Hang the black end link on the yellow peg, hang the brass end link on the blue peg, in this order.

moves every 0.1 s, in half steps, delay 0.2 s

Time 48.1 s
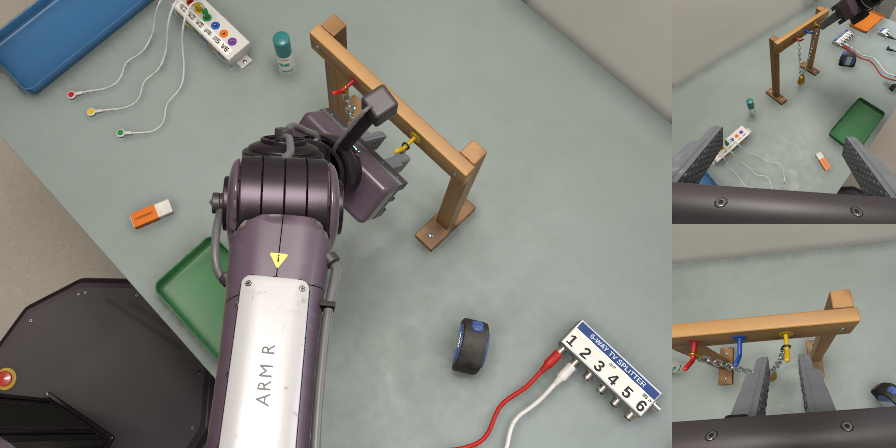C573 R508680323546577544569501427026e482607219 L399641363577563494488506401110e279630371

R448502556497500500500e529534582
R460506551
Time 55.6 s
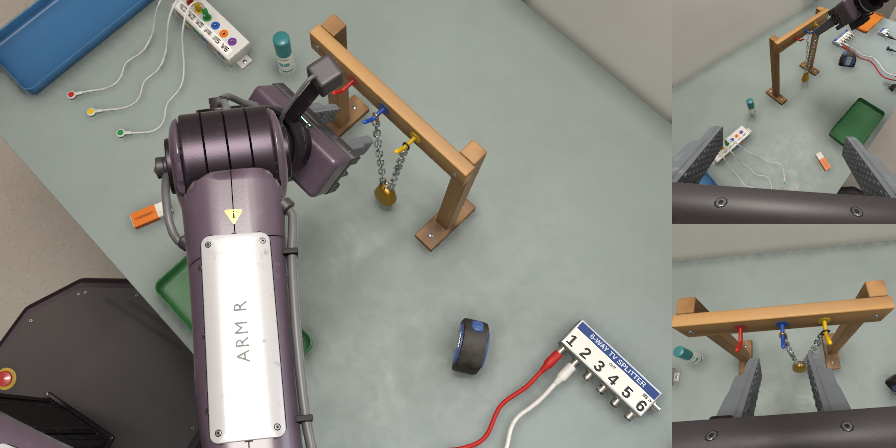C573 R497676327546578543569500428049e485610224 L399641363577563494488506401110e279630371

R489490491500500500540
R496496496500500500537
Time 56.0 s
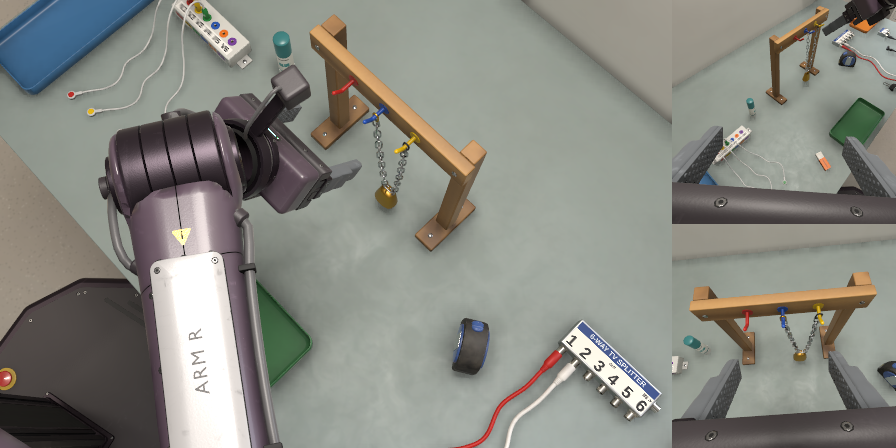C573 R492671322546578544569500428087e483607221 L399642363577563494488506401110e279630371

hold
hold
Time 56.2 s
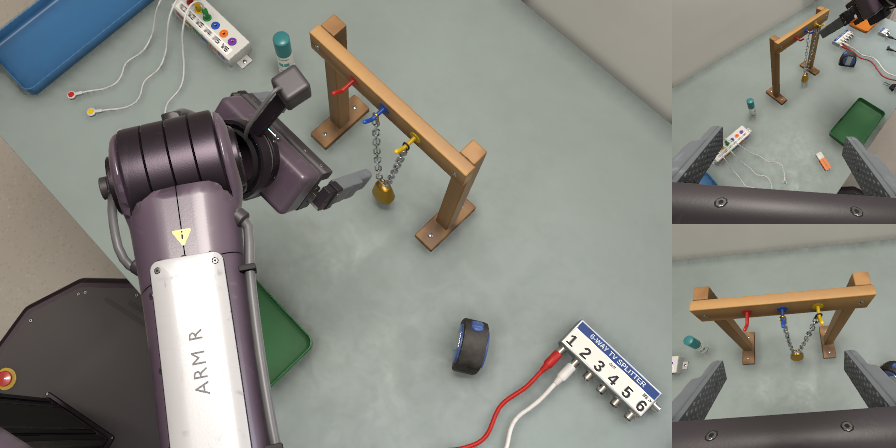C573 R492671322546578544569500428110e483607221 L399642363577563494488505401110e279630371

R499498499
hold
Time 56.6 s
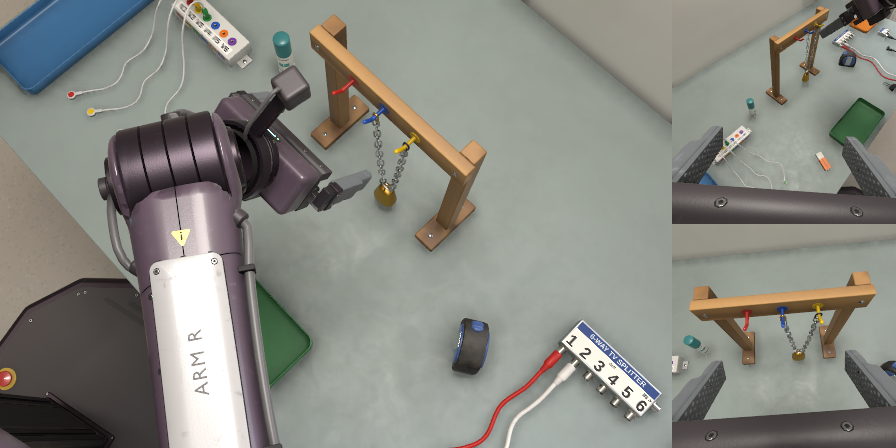C573 R492671322546578544569500428110e483607221 L399641363577563494488506401110e279630371

hold
hold
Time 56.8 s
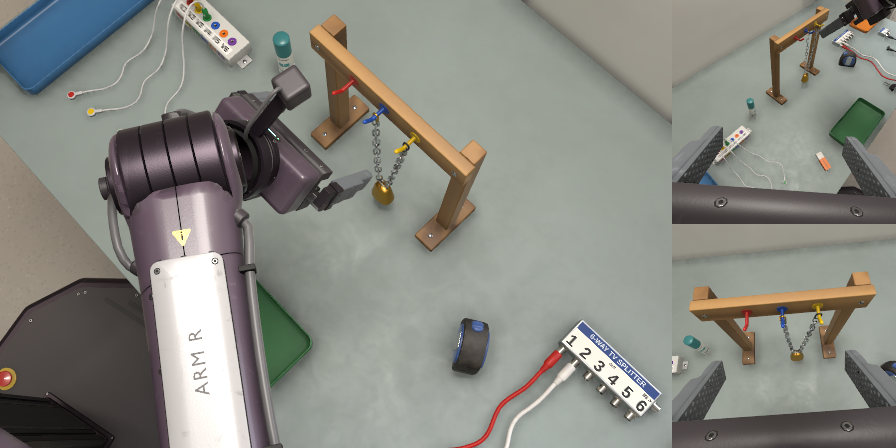C573 R492671322546578544569500428110e483607221 L399642363577563494488506401110e279630371

hold
hold
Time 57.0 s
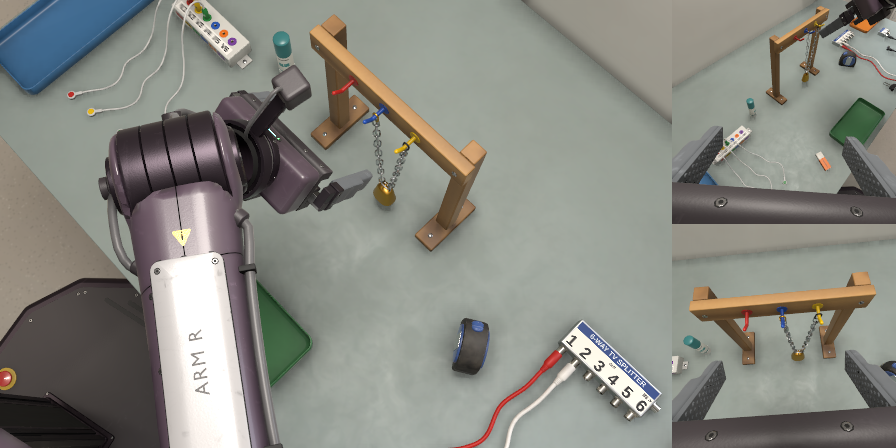C573 R492671322546578544569500428110e483607221 L399642363577563494488506401110e279630371

hold
hold
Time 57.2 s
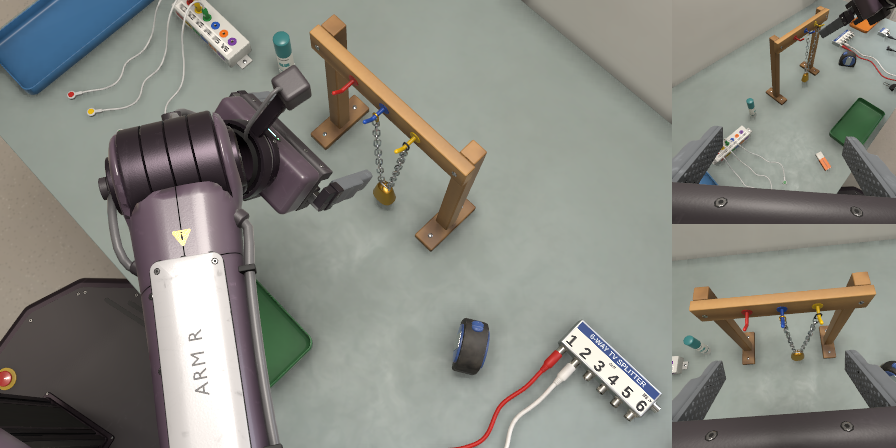C573 R492671322546578544569500428110e483607221 L399642363577563494488506401110e279630371

hold
hold
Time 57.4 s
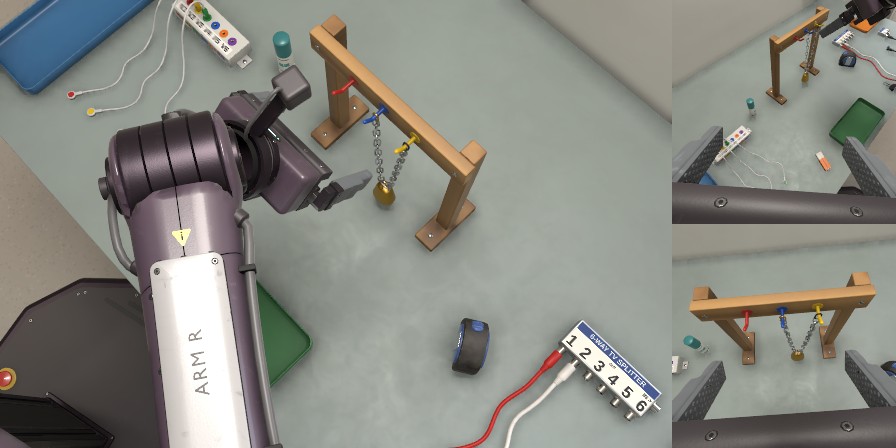C573 R492671322546578544569500428110e483607221 L399642363577563494488506401110e279630371

hold
hold
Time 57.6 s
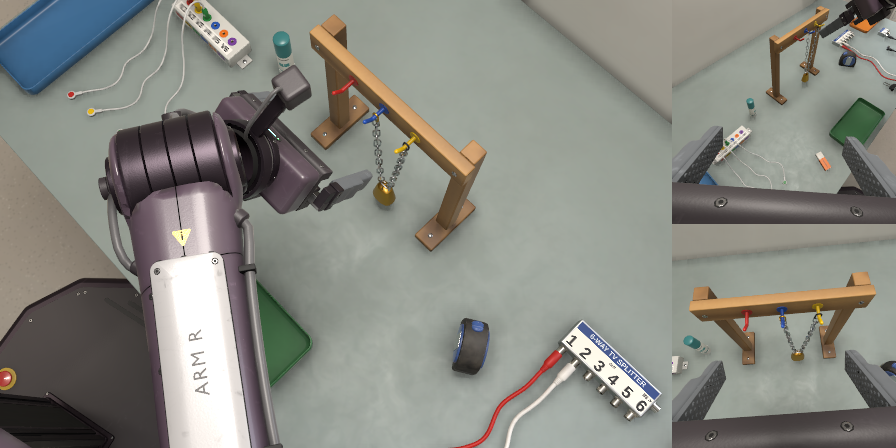C573 R492671322546578544569500428110e483607221 L399642363577563494488506401110e279630371

hold
hold
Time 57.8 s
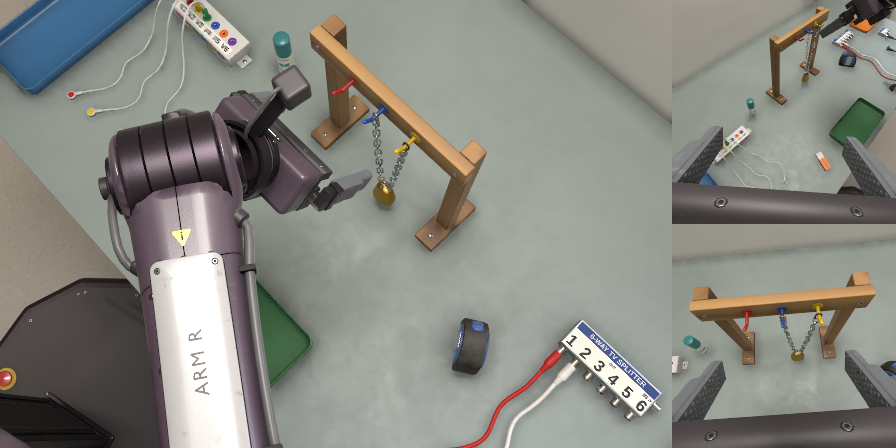C573 R492671322546578544569500428110e483607221 L399642363577563494488506401110e279630371

hold
hold
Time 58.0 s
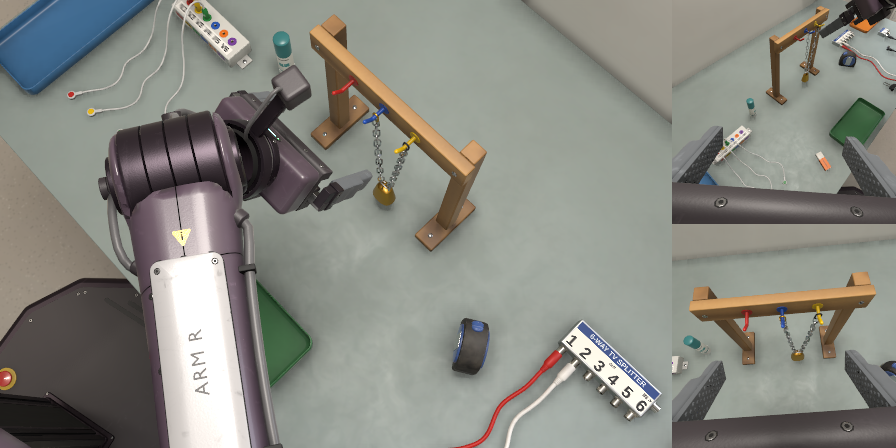C573 R492671322546578544569500428110e483607221 L399642363577563494488506401110e279630371

done
